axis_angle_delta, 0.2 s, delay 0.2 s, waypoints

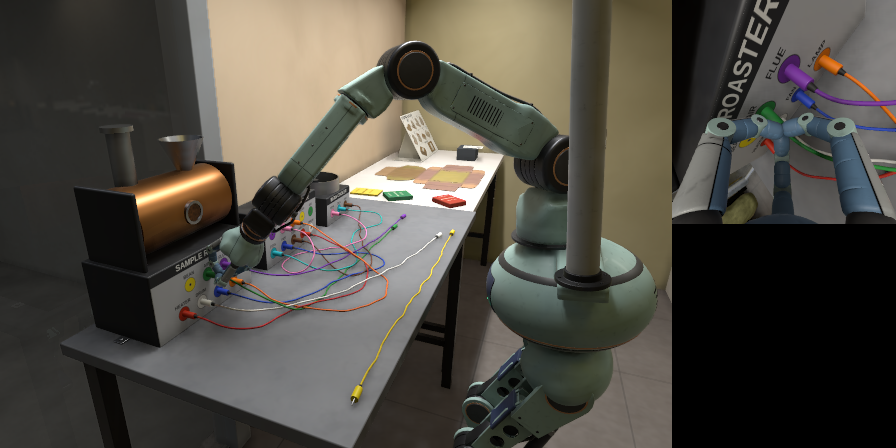R 617 342 95, 64 1 -77, -77 0 -64, 1, tips 0 -9 131, 8 2 134, -8 2 134. Base. Camera 4 1033 534, 40 -85 -34, -91 -42 -1

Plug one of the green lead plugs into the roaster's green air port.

position: -0.1 0.0 0.1; gripper: 1.8; thumb: 0.0 -0.9 0.2; index: 0.8 0.7 -0.1; middle: -0.7 0.7 -0.1
base: 0.0 0.0 0.0
